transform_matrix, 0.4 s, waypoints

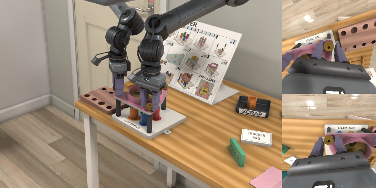R 136 -82 113, 0 0 -100, -19 98 0, 38. L 138 88 113, 0 0 -100, 49 87 0, 38. Base. Camera -777 -927 770, 64 63 -44, 70 -71 2
right matrix: -0.983 -0.186 0.004 0.136 -0.186 0.983 0.002 -0.082 -0.004 0.001 -1.000 0.113; gripper: 0.038
left matrix: -0.875 0.485 0.003 0.138 0.485 0.874 0.004 0.088 0.000 0.005 -1.000 0.113; gripper: 0.038
base: 0.000 0.000 0.000

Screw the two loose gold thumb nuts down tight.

right matrix: -0.931 -0.364 -0.001 0.136 -0.364 0.931 0.000 -0.082 0.001 0.000 -1.000 0.113
left matrix: -0.949 0.317 0.003 0.138 0.317 0.949 0.004 0.088 -0.001 0.005 -1.000 0.113
